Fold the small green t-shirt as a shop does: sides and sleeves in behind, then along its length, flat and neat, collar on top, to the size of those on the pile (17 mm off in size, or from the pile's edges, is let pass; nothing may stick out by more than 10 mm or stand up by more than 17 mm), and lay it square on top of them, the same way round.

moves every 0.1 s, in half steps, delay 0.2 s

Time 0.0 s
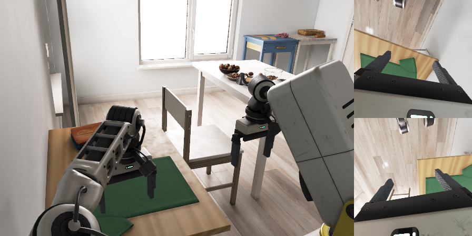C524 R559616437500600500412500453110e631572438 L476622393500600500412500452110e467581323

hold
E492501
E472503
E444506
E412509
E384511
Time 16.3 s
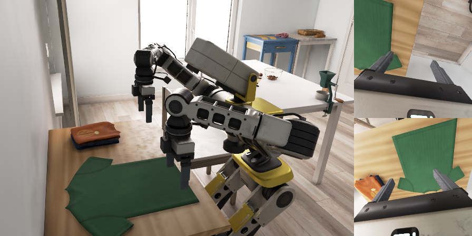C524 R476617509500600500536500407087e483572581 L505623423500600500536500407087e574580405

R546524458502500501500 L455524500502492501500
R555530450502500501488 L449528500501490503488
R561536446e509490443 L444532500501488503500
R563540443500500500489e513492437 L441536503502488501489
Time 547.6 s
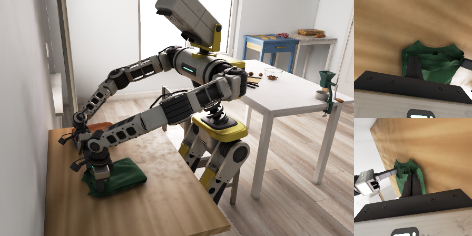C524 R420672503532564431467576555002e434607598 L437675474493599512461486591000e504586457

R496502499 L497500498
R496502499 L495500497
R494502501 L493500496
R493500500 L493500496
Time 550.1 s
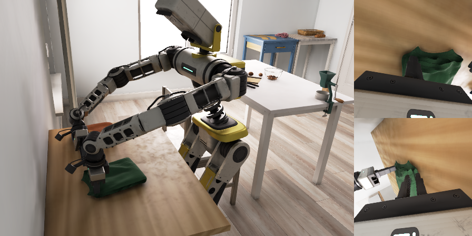C524 R415669507532567432466575557010e433604600 L434675471493599512461486591000e502588459

R508482491514498507500
R516492484516498508496
R524498475519498508500
R532498466519496508495
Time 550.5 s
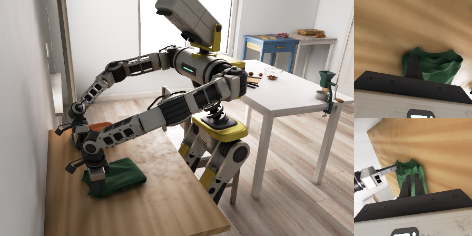C524 R417665504528575440462566564002e431597598 L434675471493599512461486591000e502588459

R531500465518496510500
R525502471518496510500
R518510481514498507500
R513520487511500505500
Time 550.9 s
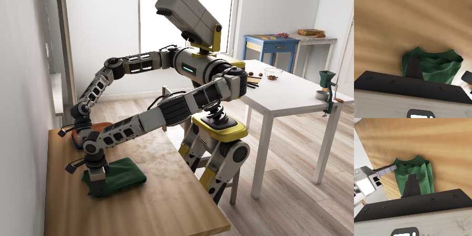C524 R423665498525584452456554571000e432591587 L434675471493599512461486591000e502588459

R507528493509500504500
R504528493507500504500
R502528497503500502500
R500528500
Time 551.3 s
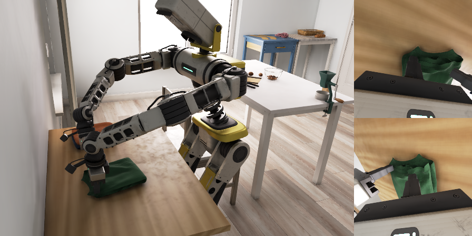C524 R425670495521588458454547575000e435591581 L434675471493599512461486591000e502588459

R498520499
R498512499
R495506497
R495502497
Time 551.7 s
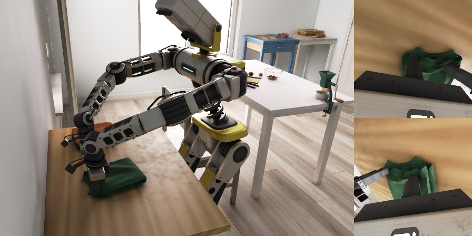C524 R425674495521588458454547575000e436595579 L434675471493599512461486591000e502588459

hold
R497498501
R498482503
R497466505500500500510
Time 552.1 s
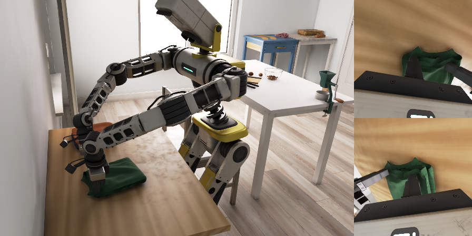C524 R425674495521588458454547575000e436595579 L434675471493599512461486591000e502588459

R499464512500500500507
R508470517502500501503
R510472521
R513474523502500501505
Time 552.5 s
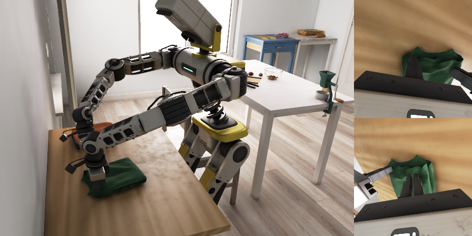C524 R425667497521589458454546575007e433589583 L434675471493599512461486591000e502588459

R516480526503500499500
R520486528504500501504
R525490531508498503500e494462515
R529494532509498504505
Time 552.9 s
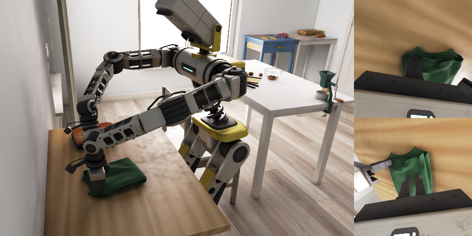C524 R428663503520590460453544576016e431583588 L434675471493599512461486591000e502588459

R532496534509500504500
R536496536509500504505
R539496536509498504500
R541498532509498504505
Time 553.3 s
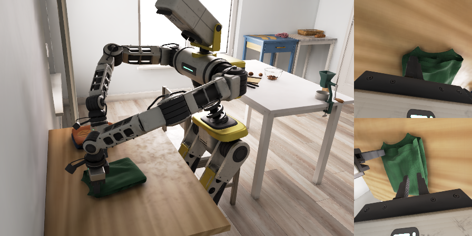C524 R436661510517593467452538579026e431574591 L434675471493599512461486591000e502588459

R542498531509498504500
R541498528509498504503
R539500521511500505500e506484492
R538502516514500507503e506494485
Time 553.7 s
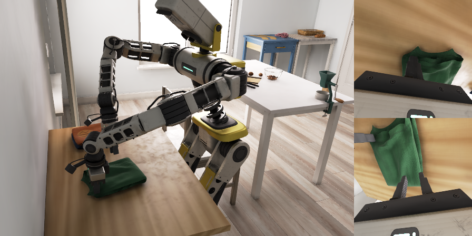C524 R445661517515595473449530581034e432567590 L434675471493599512461486591000e502588459

R538506509518500510500e513490463
R537508503521500512500
R533514501521502512500
R530516499519502511503
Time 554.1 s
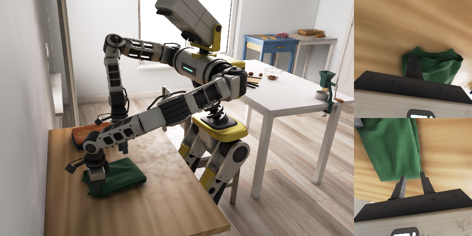C524 R453662520507599486448516584037e435564583 L434675471493599512461486591000e502588459

R527514496516502508500
R523510494514500507500
R515506496
hold
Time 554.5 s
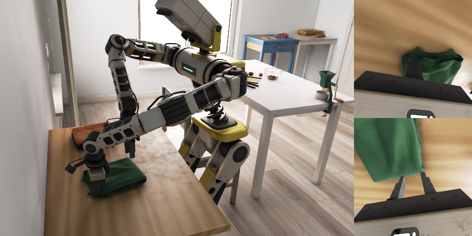C524 R459665519500600499448501586040e440564571 L434675471493599512461486591000e502588459

hold
R500518500
R501536498e495532497
R501538498e492546497
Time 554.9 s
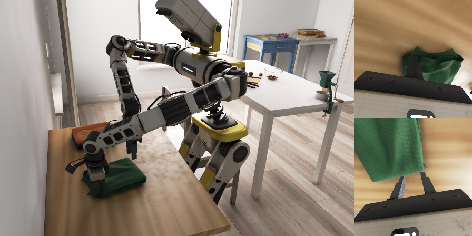C524 R459667519500600500448500585040e440565570 L434675471493599512461486591000e502588459

R500530500e493534503
R500524500e496526502
R500522500e497526501 Le499496502
R500516500e496520502
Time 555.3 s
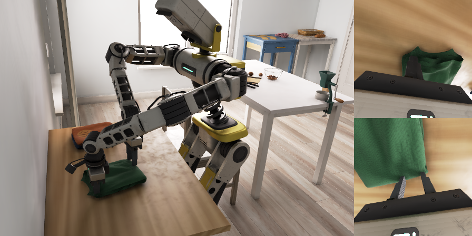C524 R460674519500600500448500585040e439573570 L434676471493599512461486591000e502588459

R500512500e496522502
hold
hold
hold
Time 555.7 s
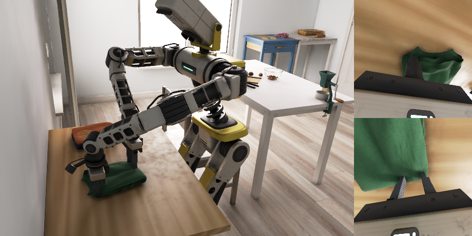C524 R460676518500600500448500585040e438576571 L434675471493599512461486591000e501587459

R500500500
R500488500
R500474500
R501466498
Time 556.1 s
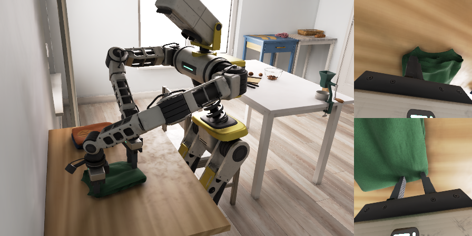C524 R460675518500600500448500585040e438576571 L434675471493599512461486591000e501587459

R503464495
R507466486
R512472479
R522480467
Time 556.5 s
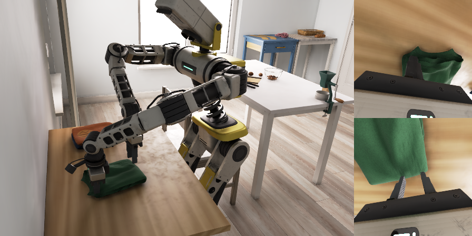C524 R460668517500600499448501585040e438571572 L434675471493599512461486591000e501587459

R528484456
R529492454 L500500500
R528498456498500499500
R524504461497500498500
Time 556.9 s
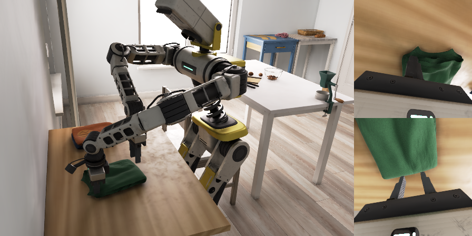C524 R466664508500600500448500585040e442571565 L434675471493599512461486591000e501587459

R522508464
R519510469497500498500
R517514475
R508520484
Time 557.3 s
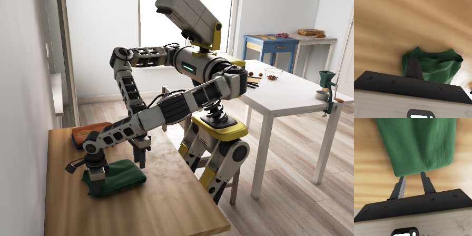C524 R471666500502600498448503585040e446575560 L434675471493599512461486591000e501587459

R502528494
R500530500e500528500
R500528500e498534503
R500524500e499530502
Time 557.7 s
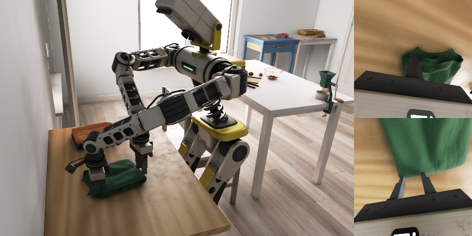C524 R472671498502600497448503585040e448580558 L434675471493599512461486591000e502587459

R500520500
R500516500
R500512500
hold
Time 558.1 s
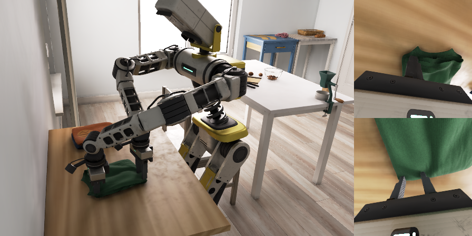C524 R472676498502600497448503585040e448585558 L434675471493599512461486591000e502587459

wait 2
R499502502
R499490502
R499476502
R497458508
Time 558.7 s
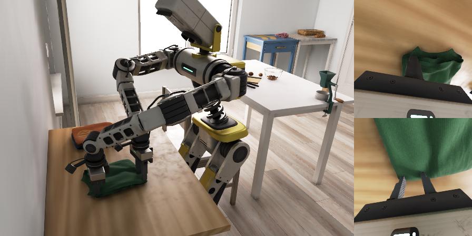C524 R472676498502600497448503585040e448584558 L434675471493599512461486591000e502587459

R494450513
R494466508
hold
hold
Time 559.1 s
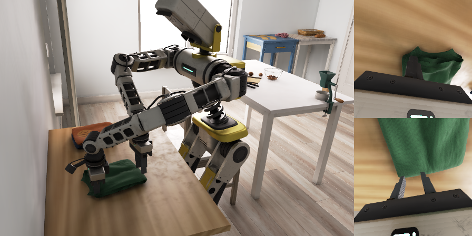C524 R471667500502600497448503585040e445578561 L434675471493599512461486591000e502587459

hold
hold
R492494512498500499500 L500494500
R484488523497500498503 L500488500
R476486528494502498500 L500484500
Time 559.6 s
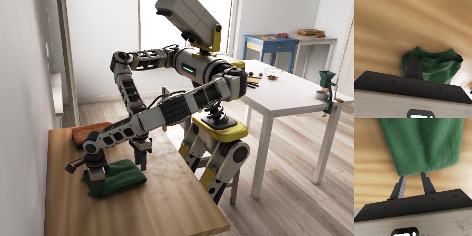C524 R471666500502600497448503585040e444578562 L434675471493599512461486591000e502587459

R473486530494500498500 L502484501
R467486531493500496500 L502482501
R464490531493500496500 L500480500
R459494532493500496500 L500482500
